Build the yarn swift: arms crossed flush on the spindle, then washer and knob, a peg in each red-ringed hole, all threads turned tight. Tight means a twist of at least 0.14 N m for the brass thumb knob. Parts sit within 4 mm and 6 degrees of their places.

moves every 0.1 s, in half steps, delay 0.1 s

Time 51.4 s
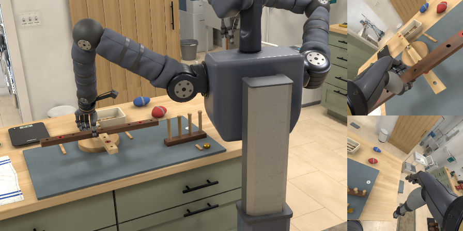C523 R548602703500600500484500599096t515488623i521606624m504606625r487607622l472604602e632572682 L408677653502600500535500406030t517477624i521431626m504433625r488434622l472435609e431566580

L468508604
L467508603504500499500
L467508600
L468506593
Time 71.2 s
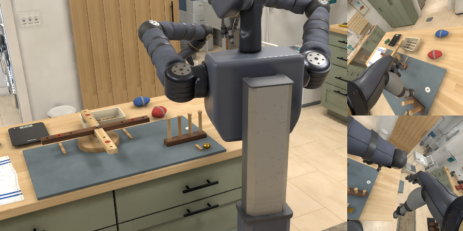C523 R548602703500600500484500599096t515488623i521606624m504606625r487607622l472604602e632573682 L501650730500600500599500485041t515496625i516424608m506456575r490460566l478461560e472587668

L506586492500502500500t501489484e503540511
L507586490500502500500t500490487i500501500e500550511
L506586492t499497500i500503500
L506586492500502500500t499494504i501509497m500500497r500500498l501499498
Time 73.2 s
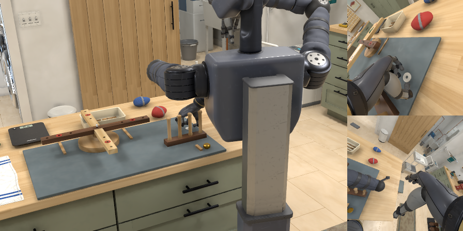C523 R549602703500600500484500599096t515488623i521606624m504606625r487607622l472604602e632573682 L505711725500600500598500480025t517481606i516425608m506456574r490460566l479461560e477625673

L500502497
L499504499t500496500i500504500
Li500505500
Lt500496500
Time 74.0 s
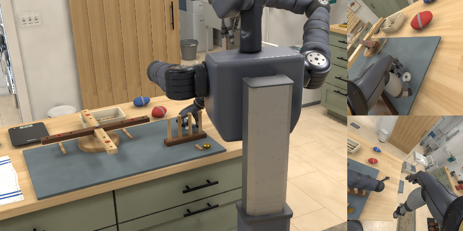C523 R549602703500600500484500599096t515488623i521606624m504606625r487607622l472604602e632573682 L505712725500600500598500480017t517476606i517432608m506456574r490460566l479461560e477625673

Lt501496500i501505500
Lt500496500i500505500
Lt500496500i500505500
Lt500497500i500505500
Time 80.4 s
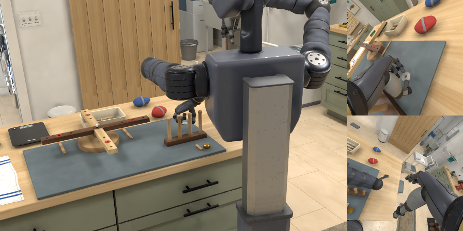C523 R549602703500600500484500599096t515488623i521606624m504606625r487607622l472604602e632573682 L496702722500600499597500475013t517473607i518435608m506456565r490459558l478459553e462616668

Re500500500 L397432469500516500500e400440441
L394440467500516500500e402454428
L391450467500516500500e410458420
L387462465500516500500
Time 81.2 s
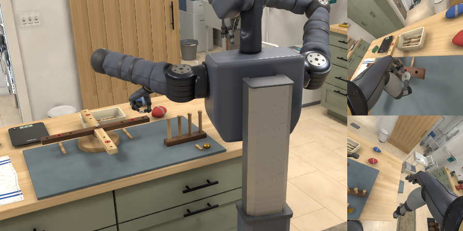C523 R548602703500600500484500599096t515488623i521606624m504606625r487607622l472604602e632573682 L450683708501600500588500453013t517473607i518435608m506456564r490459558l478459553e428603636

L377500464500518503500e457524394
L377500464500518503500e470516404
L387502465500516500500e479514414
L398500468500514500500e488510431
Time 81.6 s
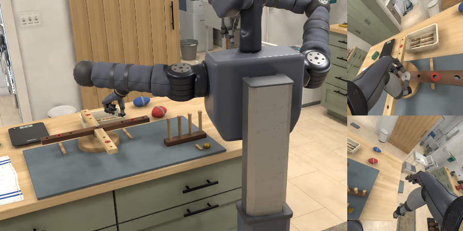C523 R548602703500600500484500599096t515488623i521606624m504606625r487607622l472604602e632572682 L422683700500600500581500441013t517473607i518435608m506456564r490459558l478459553e418607613

L421506477501512501500
L453520487501508501500
L480522494
L494512500
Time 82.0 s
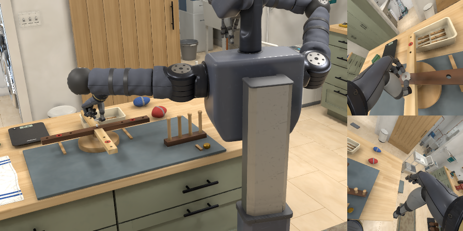C523 R548602703500600500484500599096t515488623i521606624m504606625r487607622l472604602e632573682 L404686695500600500575500434013t517473607i518435608m506456564r490459558l478459553e416609602

L500502500500500500500
hold
hold
L501502499
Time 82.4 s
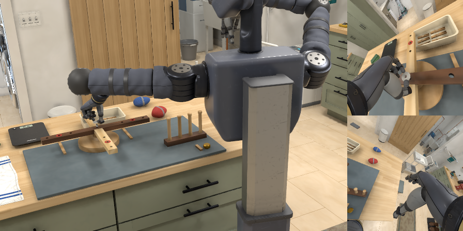C523 R549602703500600500484500599096t515488623i521606624m504606625r487607622l472604602e632573682 L404686695500600500575500434013t517473607i518435608m506456564r490459558l478459553e416609602

L504506499
L504510499
L503512500
L500514500
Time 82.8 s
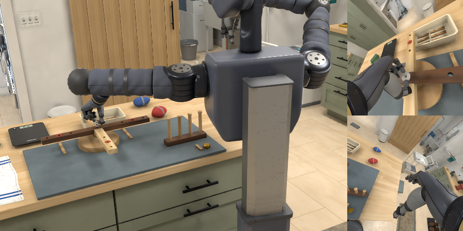C523 R548602703500600500484500599096t515488623i521606624m504606625r487607622l472604602e632573682 L405688694500600500575500434013t517473607i518435608m506456564r490459558l478459553e416610602

L500514500
L501516499
L501516499
L501510499
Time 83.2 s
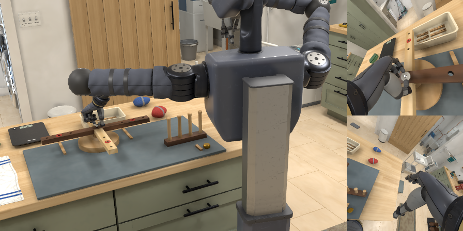C523 R548602703500600500484500599096t515488623i521606624m504606625r487607622l472604602e632573682 L404691694500600500575500434013t517473606i518434609m506456564r490459558l478459553e416610603

Lt500499499i500505498r500499499
L501502499t500499500i500501499r500499500
Lt500501500i500499500r500501500
Lt499503500i500498500r500501500
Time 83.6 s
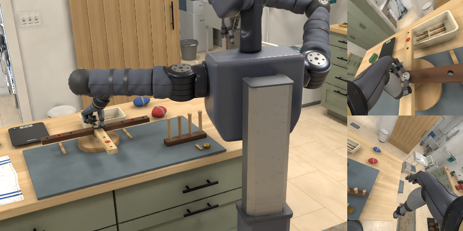C523 R549602703500600500484500599096t515488623i521606624m504606625r487607622l472604602e632573682 L405692694500600501575500434012t517472606i517434608m506456564r490458558l478459553e416610604

L500502500t500505501i500496500
Lt500505500i500495500
Lt499506500i499492499m500501504r500500502l500501502
Lt499504500i499495500m500501507l501502503
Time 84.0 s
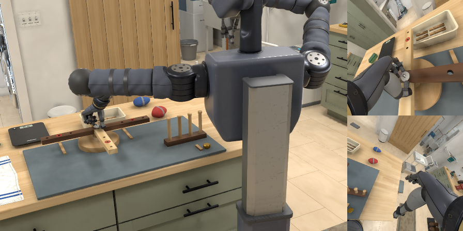C523 R548602703500600500484500599096t515488623i521606624m504606625r487607622l472604602e632573682 L405692694500600500575500434020t517477606i518430608m506456564r490459558l478459553e416611604

Li499497499m500501507r500501506l500501505
Lt500501500m500500506
Lr500500504l500500504
Lr500500502
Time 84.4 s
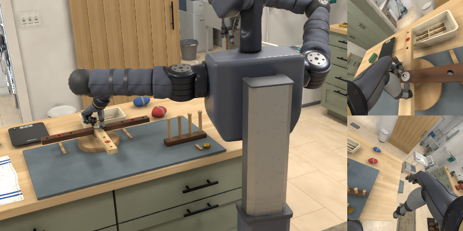C523 R549602703500600500484500599096t515488623i521606624m504606625r487607622l472604602e632573682 L405692694500600500575500434024t516481606i517426607m506457572r490460563l478461557e416611604

Lm500500501r500500502
hold
hold
L500490500t499508506i499491507
L500478500t499512514i498484518
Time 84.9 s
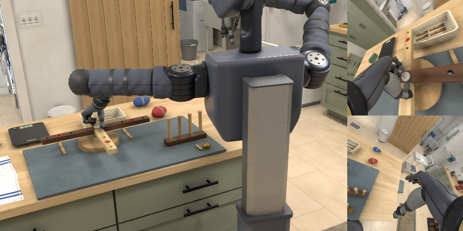C523 R549602703500600500484500599096t515488623i521606624m504606625r487607622l472604602e632573682 L405692694500600500575500434025t516481606i516425607m506457574r490460566l478461559e416610604

L501464499t499521517i499476517
L501458499t500524511i500480508
L501464499
L500476500i500495498
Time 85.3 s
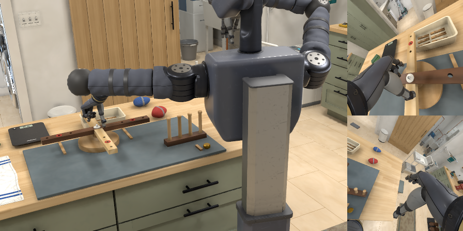C523 R549602703500600500484500599096t515488623i521606624m504606625r487607622l472604602e632573682 L405684694500600500575500434063t515506624i515399625m506457574r490460566l478461559e416610601

L500488500t499504499i500494498
hold
hold
Lt500501500
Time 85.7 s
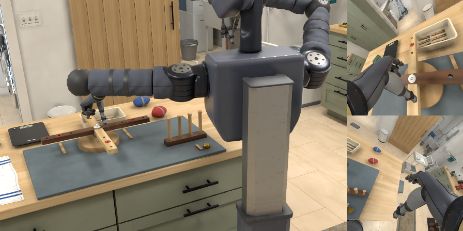C523 R548602703500600500484500599096t515488623i521606624m504606625r487607622l472604602e632573682 L405682694500600500575500434070t515512623i515397624m506457574r490460566l478461559e416609600

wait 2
Li502498499m500500504
Li504498500m499495522
Li507498500m498473543
Li507497499m499448545
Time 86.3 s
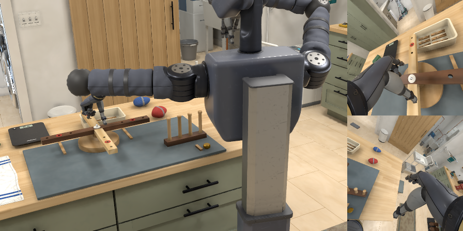C523 R548602703500600500484500599096t515488623i521606624m504606625r487607622l472604602e632573682 L405682694500600500575500434071t515512623i518397625m506456587r490460566l478461559e416609600

Lm499447529
Lm502461509
Lm502481500
hold
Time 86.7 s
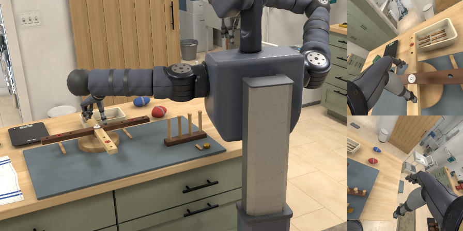C523 R549602703500600500484500599096t515488623i521606624m504606625r487607622l472604602e632573682 L405682694500600500575500434096t515512623i523398626m505399626r490460566l478461559e416609600

hold
Lm500499500
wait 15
L503498500t500497501i500498499m500502500
L520490497t500486502i500507500m500510501
L541478493t500489501i500509499m500513500
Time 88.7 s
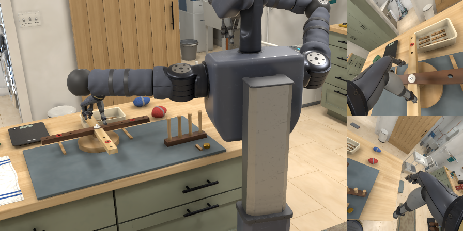C523 R548602703500600500484500599096t515488623i521606624m504606625r487607622l472604602e632573682 L405682694500600500575500434096t515512623i523399626m506394625r490460566l478461559e416609600

L569466488500502500500t500488500i500508499m500512500
L595458482500504500500t500491499i501508499m500511499
L610460478500506500500t500488500i501512500m500512500
L619466478500508500500t500486500i500513500m500512500
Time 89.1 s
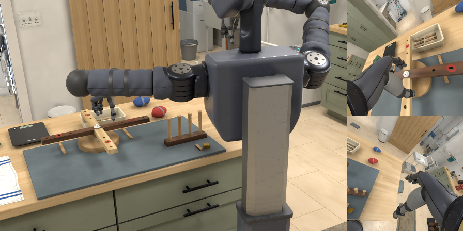C523 R548602703500600500484500599096t515488623i521606624m504606625r487607622l472604602e632573682 L419675692500600501574500433074t515497624i523409625m506408625r490460566l478461559e416609598

L622478478497512500500t500488500i500512500m500512500e503484525
L623488477497512500500t500497500i500501500m500501500e504480541
L625492478499514499500t500494500i500502500m500502500r500500497l501500498e508482554
L626498480499516499500t500502500r500500501l501500500e511482565
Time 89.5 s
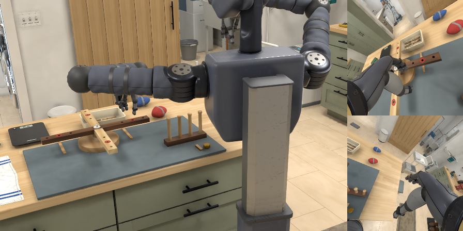C523 R548602703500600500484500599096t515488623i521606624m504606625r487607622l472604602e632573682 L446670687499600501569501427047t515484624i524423625m506422625r490460566l478461559e416607603

L625500478499516499500t500497500i500504500m500504500r500499500e519480582
L625502478499516499500t500499500r500500502e529482595
L625508478499516499500t500497500i500501500m500501500e543484609
L622516478500516500500t500492499i500503500m500502500r500500498l500500498e556496616
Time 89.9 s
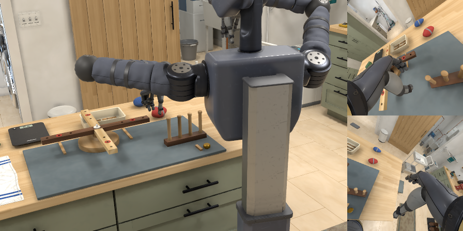C523 R548602703500600500484500599096t515488623i521606624m504606625r487607622l472604602e632573682 L477670681500600500558500419043t515482624i524425625m506423625r490460566l479461559e423602628

L618530480500518500500t499500500i499500500m500501500r500500501l500500501e570508619
L612548480499518499500t500502500i499500500r500500501l500500501e578526614
L602566481499518499500i500499500r500500501l500500501e583548601
L592580482500520500500e583562587
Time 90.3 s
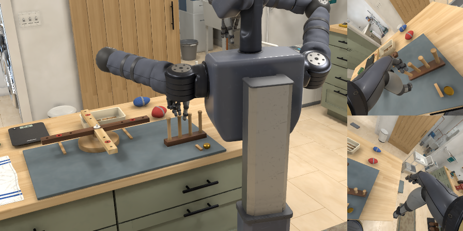C523 R549602703500600500484500599096t515488623i521606624m504606625r487607622l472604602e632573682 L503678676500600500547500412041t515481624i523425625m506425625r490460566l479461560e440607653

L581586485501520499500e577570564
L567584488500516497500e569566544
L548566489499512499500
L531542492500508500500
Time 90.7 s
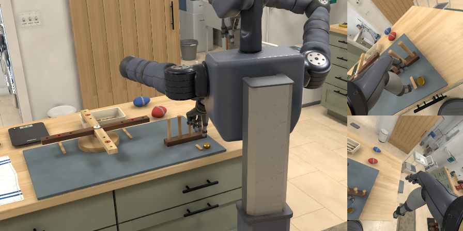C523 R549602703500600500484500599096t515488623i521606624m504606625r487607622l472604602e632573682 L520697673500600500534500406042t515482624i524425625m506425625r490460566l479461560e456621664

L516520496
L503506500500502500500
hold
hold
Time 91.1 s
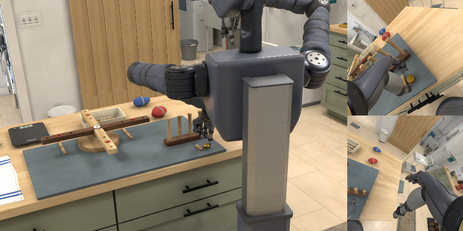C523 R549602703500600500484500599096t515488623i521606624m504606625r487607622l472604602e632573682 L523701673500600500532500405042t515482624i524425625m506425625r490460566l479461560e458624665

hold
hold
L501506499
L500514500
L500522500
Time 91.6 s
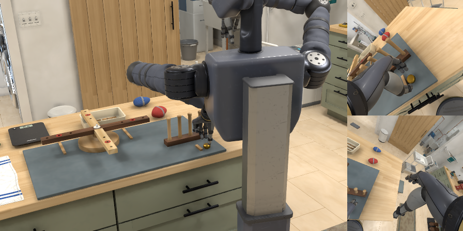C523 R549602703500600500484500599096t515488623i521606624m504606625r487607622l472604602e632573682 L523701673500600500532500405042t515482624i524425625m506425625r490460566l479461560e458624665

L500524500t500496500i500504500m500504500
L500518500t500495500i500505500
L500512500t500495500m500504500
L500508500t500496500i500505500m500504500e501502501
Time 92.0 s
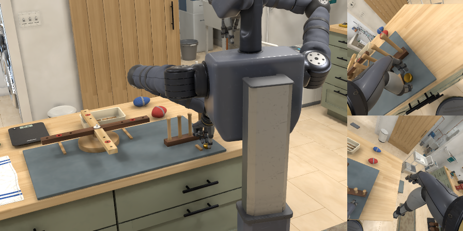C523 R549602703500600500484500599096t515488623i521606624m504606625r487607622l472604602e632573682 L523706673500600500532500405037t515479624i524428625m506427625r490460566l479461560e458627665

L500506500t500496500i500505500m500504500e503498503
Lt500496500i500505500m500504500
Lt500496500i500505500m500504500
Lt500496500i500505500m500504500
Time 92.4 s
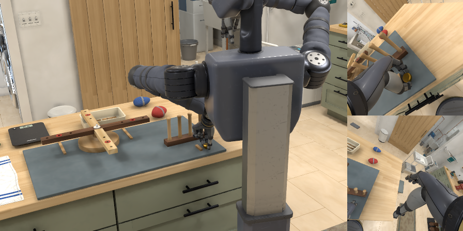C523 R549602703500600500484500599096t515488623i521606624m504606625r487607622l472604602e632573682 L523707673500600500532500405027t515475624i524434625m506432625r490460566l479461560e459627665

Lt500501500i500500499m500504500
Lt500498500i500502500m501500500
Lt501492498i499504499m500502499r500500499l500500499
L499496499t501486497i499506499m500503499r500500497l501500497
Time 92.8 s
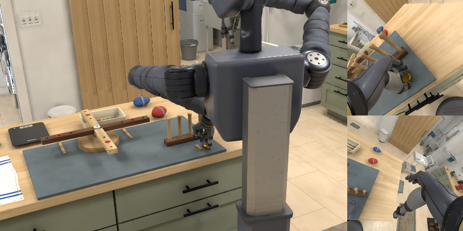C523 R549602703500600500484500599096t515488623i521606624m504606625r487607622l472604602e632573682 L523707673500600500532500405025t515475625i524435625m506435625r490460566l479461560e459627665

L493482499501496499500m499505498
L482466498501490499500i499507498m500506498r500500497
L452460497500474500500r500500497l501500498e463476483
L424460494500458500500t502488497i499508498l500500498e447478468
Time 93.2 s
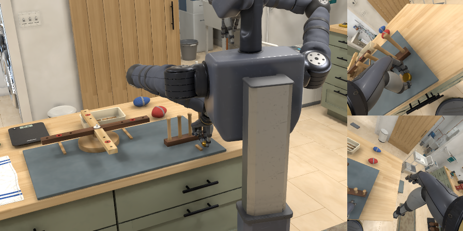C523 R549602703500600500484500599096t515488623i521606624m504606625r487607622l472604602e632573682 L521703673500600500535500406022t515472624i524436626m506434625r490460563l479461557e456625664

L401456494500446500500t502486496i499508498m500507498r500500497l500500498e431474453
L387452493499438501500t502484495i499509497m499508497r500500497l500500498e424472440
L383452492499436501500l500499498e423468430
L383452492500436500500r500499497l500499498e427468420
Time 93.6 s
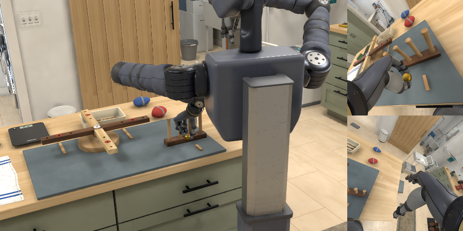C523 R548602703500600500484500599096t515488623i521606624m504606625r487607622l472604602e632573682 L497692671500600500573500431021t515472624i524437625m506435625r490460559l479461554e437618649

L383452495500434500500t502484496i498508498l500499498e433470415
L381456496499434501500e441470415
L381462505499434501500e453478420
L380470515500430500500r499499499l500499499e468482430
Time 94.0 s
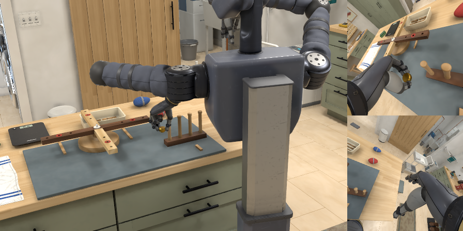C523 R549602703500600500484500599096t515488623i521606624m504606625r487607622l472604602e632573682 L474683670501600500595499469021t515472624i524437625m506435625r490459557l478459552e426613635

L378482527500430500500
L381492539499430501500
L384500547499430501500r500498499
L385506551500430503500
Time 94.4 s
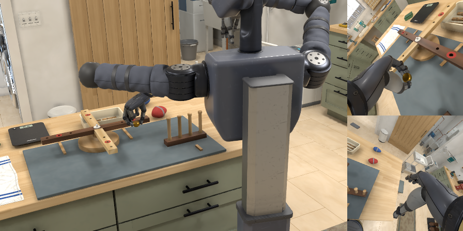C523 R548602703500600500484500599096t515488623i521606624m504606625r487607622l472604602e632573682 L447679675501600500597499523021t515472624i524436626m506435625r490458556l478458551e421610623

L385508554500432503500
L386508553501432501500e519504545
L399506546501438501500e525504551
L413504540501448501500e529510553
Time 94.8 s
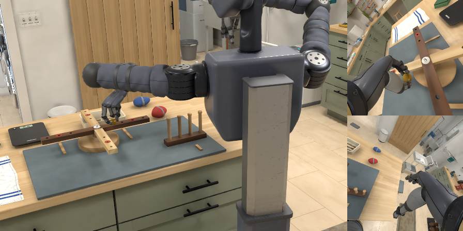C523 R548602703500600500484500599096t515488623i521606624m504606625r487607622l472604602e632573682 L421680687501600500572499570021t515472624i524436626m506435625r490457556l478458551e424612630

L435502531500462503500e529512550
L456502521500474503500e525510540
L477502511501486501500
L493500504501496501500
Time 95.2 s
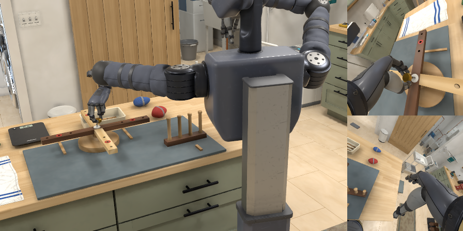C523 R548602703500600500484500599096t515488623i521606624m504606625r487607622l472604602e632573682 L405681694501600500545500589021t515472624i524436626m506435625r490457556l478458551e430615641

hold
hold
L499500501
L497504503
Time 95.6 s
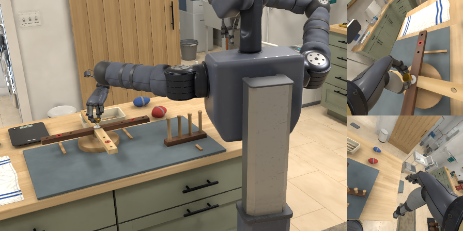C523 R548602703500600500484500599096t515488623i521606624m504606625r487607622l472604602e632573682 L405681694500600500545500589021t515472624i524436626m506435625r490457556l478458551e431615641

L499508501
L500510500
L500512500
L500510500
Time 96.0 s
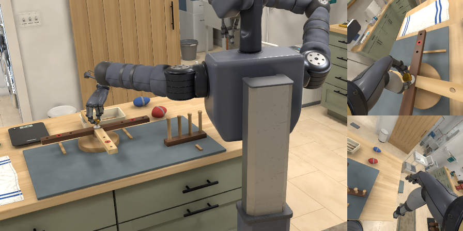C523 R548602703500600500484500599096t515488623i521606624m504606625r487607622l472604602e632573682 L404683695500600500545500589021t515472624i524436626m506435625r490457556l478458551e431615642

L501508499
L501506499500504500500
L500502500500522500500
L500500500500546500500
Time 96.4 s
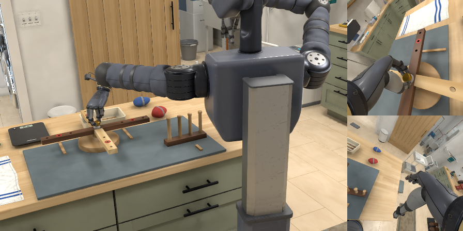C523 R549602703500600500484500599096t515488623i521606624m504606625r487607622l472604602e632573682 L404685695500600500548500588021t515472624i524437626m506435625r490457556l478458551e430616641

L500500500501574501500
L499500501501596501500e461476435
L500502500500604500500
L500502500500604500500
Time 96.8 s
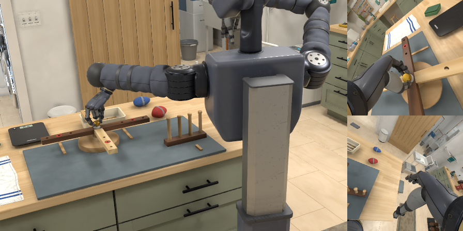C523 R549602703500600500484500599096t515488623i521606624m504606625r487607622l472604602e632573682 L404685695500600501585500553021t515472624i524437626m506435625r490457556l478458551e425613632

L500500500500606500500
L500502500500606500500e472496409
L500502500500606500500
L500500500500604500500
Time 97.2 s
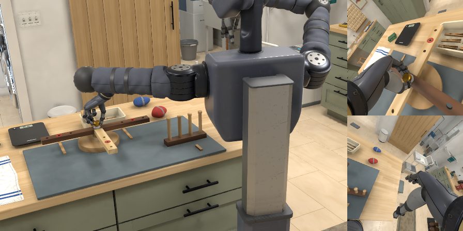C523 R549602703500600500484500599096t515488623i521606624m504606625r487607622l472604602e632573682 L405685695500600500597500475021t515472624i524437626m506435625r490457556l478458551e418611612

L500500500501594501500
L501502499500582500500
L501502499500574500500
L500502500501568499500
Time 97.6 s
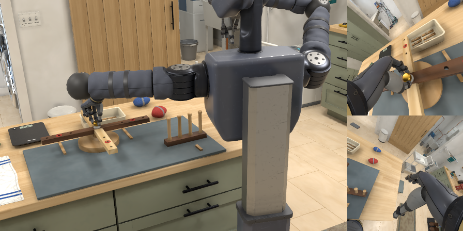C523 R548602703500600500484500599096t515488623i521606624m504606625r487607622l472604602e632573682 L405685695500600499550499413021t515472624i524436626m506435625r490457556l478458551e416612596

L500502500501562499500
L500502500500558500500
L500502500499558501500
L500502500500560500500
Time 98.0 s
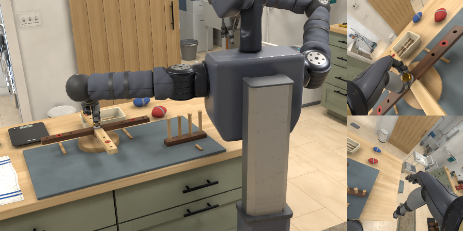C523 R549602703500600500484500599096t515488623i521606624m504606625r487607622l472604602e632573682 L405685695500600500505500400021t515472624i524436626m506435625r490457556l478458551e416613597

L500502500500560500500
L500500500500564500500
L500502500500578500500
L501502499500588500500t500485496i499509497m500506498
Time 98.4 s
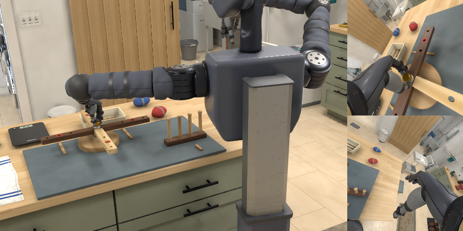C523 R549602703500600500484500599096t515488623i521606624m504606625r487607622l472604602e632573682 L405685695500600499465499406021t516472624i524436626m506435625r490457556l478458551e416614602

L501500499501580499500
L501500499501562499500
L503500500500534500500
L503500500499512501500
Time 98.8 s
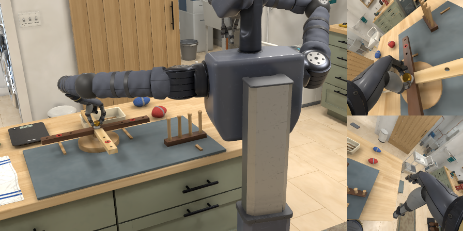C523 R548602703500600500484500599096t515488623i521606624m504606625r487607622l472604602e632573682 L405685695501600500418501443021t515472624i524437625m506435625r490457556l478458551e419618618

hold
hold
Lt501487497i499506498m500505498
L500498500500496500500t501495499i499502499m500502499
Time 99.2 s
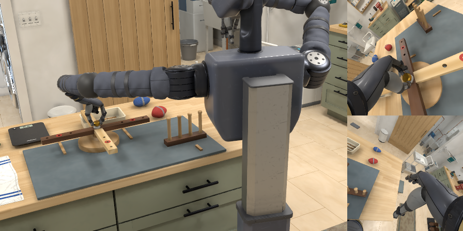C523 R548602703500600500484500599096t515488623i521606624m504606625r487607622l472604602e632573682 L405685695500600500417500445021t514472624i524437625m506435625r490457556l478458551e420618619

L500500500500476500500t500501500i500499500m500499500
L500502500500452500500t500502500i500498500m500498500
L500500500501432501500t500503500i500497500m500497500
L499500499501418501500t500504500i500496500m500496500
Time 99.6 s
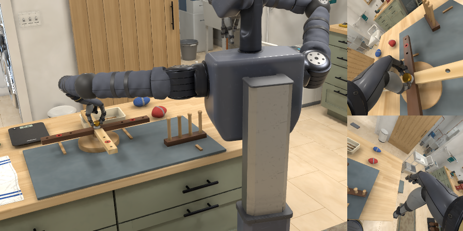C523 R549602703500600500484500599096t515488623i521606624m504606625r487607622l472604602e632573682 L405685695500600499428499430025t514474625i524436625m506434625r490457556l478458551e418617613

L499498499501418499500i500496500
L500498500501428499500t500502500
L500500503500438500500t501500500i500498500r500501502l500501501
L500500503500440500500r500502504l500501504
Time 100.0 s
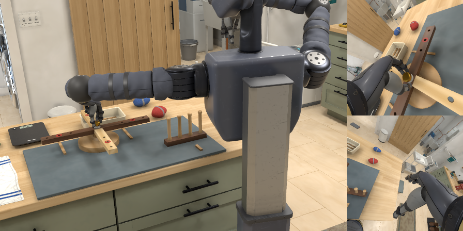C523 R548602703500600500484500599096t515488623i521606624m504606625r487607622l472604602e632573682 L405685694500600499479499402032t514478624i524431625m506430625r490457556l478458551e416614598

L501498501500440500500r500503505l500501503
L501500499500440500500m501500500r500501506l501501505
L500500500501440499500
L497498500500438500500r500500502l500500503
